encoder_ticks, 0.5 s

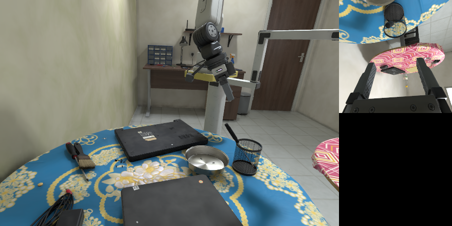R joints -30 23 125 46 42 -127, 372 260 262, -24 42 -87, -87 -50 0, 68. Camera 924 524 401, -69 -64 -34, -69 72 4
1703,2306,3467,2572,2531,603,68

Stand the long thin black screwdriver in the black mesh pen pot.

done
